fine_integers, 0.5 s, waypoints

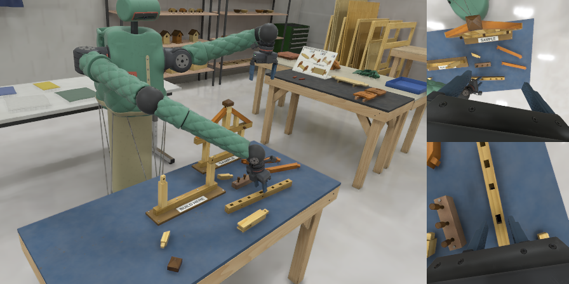R 803 432 804, -8 34 -94, 97 25 0, 44. L 530 531 1252, 0 0 -100, 0 100 0, 110. Base. Camera 1867 -348 1651, -81 39 -44, 40 91 8
80302,43241,80367,-17479,-22467,-3187,4413,52961,53053,125228,-4,-31401,8,11000,0,0,0

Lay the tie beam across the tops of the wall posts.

80341,43888,75894,-17648,-22333,-2997,4413,52943,53039,125235,-10,-31398,23,11000,-1,-4,1
